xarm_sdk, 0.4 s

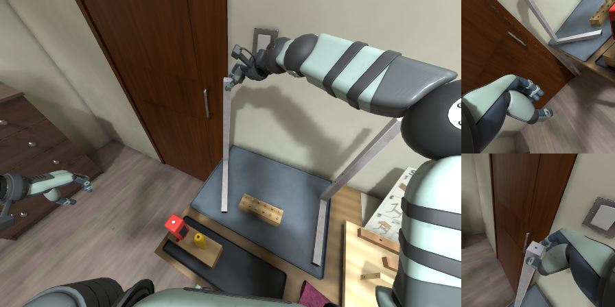R 635 68 473, 5 62 -78, 98 11 14, 8, tips 14 28 103, 12 59 104, 5 38 53, -8 36 47. L 298 466 286, 2 0 -100, -94 34 -1, 30, tips 12 -18 105, 18 -61 106, 3 -60 106, -10 -62 103. Base. Head 6 48. Camera 133 11 699, 67 6 -74, 10 -100 0
right.set_servo_cartesian([635.5, 67.5, 473.1, 169.5, -37.2, 102.8])
right.set_gripper_position(87)
right.move_thumb(14.0, 27.6, 103.2)
right.move_index(12.1, 59.0, 104.4)
right.move_middle(5.4, 38.0, 52.8)
right.move_ring(-8.2, 36.4, 46.5)
left.set_servo_cartesian([298.4, 466.0, 286.5, -179.2, 0.4, -109.8])
left.set_gripper_position(315)
left.move_thumb(12.5, -18.2, 104.6)
left.move_index(17.7, -61.0, 105.7)
left.move_middle(3.3, -60.5, 105.8)
left.move_ring(-10.4, -61.7, 102.5)
base.move(0.0, 0.0, 0.0)
head.move(5.5, 47.8)

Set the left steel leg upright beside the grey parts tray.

right.set_servo_cartesian([656.4, 67.9, 457.0, 171.0, -37.3, 101.9])
right.set_gripper_position(0)
right.move_thumb(19.7, 65.4, 79.3)
right.move_index(26.1, 9.1, 68.4)
right.move_middle(5.4, 37.9, 52.8)
right.move_ring(-8.2, 35.9, 46.9)
left.set_servo_cartesian([297.5, 465.3, 286.9, -179.2, 0.4, -109.8])
left.set_gripper_position(313)
left.move_thumb(12.3, -18.0, 104.7)
left.move_middle(3.3, -60.4, 105.8)
left.move_ring(-10.4, -61.5, 102.5)
base.move(-0.1, 0.2, 0.0)
